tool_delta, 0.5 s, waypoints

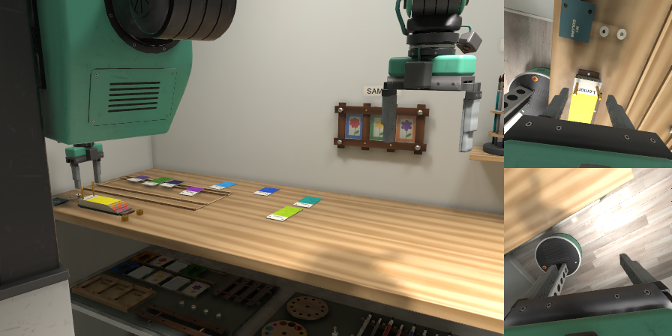R 260 103 642, 0 100 0, 66 0 -75, 110. L -540 344 1353, 1 100 0, 49 -1 87, 67. Base. Camera 424, 0 22 98, 100 1 0

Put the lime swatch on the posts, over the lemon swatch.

R501501500500500500500 L388530474500499469500 B500500500
